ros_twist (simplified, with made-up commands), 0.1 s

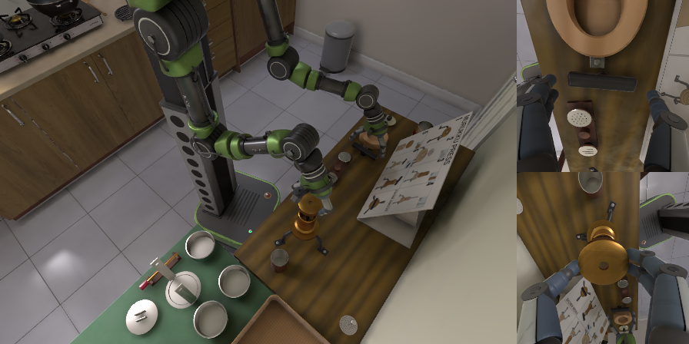R 473 -285 1128, -1 0 -100, -93 38 1, 62, tips 0 -39 145, 12 40 147, -12 39 147. L 593 177 933, 0 0 -100, 94 -35 0, 126, tips 0 74 145, 12 -73 147, -12 -73 147. Base. Camera 516 -705 1901, -25 50 -83, 91 41 -3

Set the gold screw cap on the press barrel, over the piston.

right_twist: {linear: {x: 0.000, y: 0.002, z: -0.092}, angular: {x: 0.00, y: 0.00, z: 0.00}}
right_gripper: {position: 0.047}
right_thumb: {thumb_x: 0.000, thumb_y: 0.000, thumb_z: 0.000}
right_index: {index_x: 0.000, index_y: -0.010, index_z: -0.005}
right_middle: {middle_x: 0.000, middle_y: 0.000, middle_z: 0.000}
left_twist: {linear: {x: 0.000, y: 0.000, z: 0.000}, angular: {x: 0.00, y: 0.00, z: 0.00}}
left_gripper: {position: 0.126}
left_thumb: {thumb_x: 0.000, thumb_y: 0.000, thumb_z: 0.000}
left_index: {index_x: 0.000, index_y: 0.000, index_z: 0.000}
left_middle: {middle_x: 0.000, middle_y: 0.000, middle_z: 0.000}
cmd_vel: {linear: {x: 0.000, y: 0.000}, angular: {z: 0.00}}
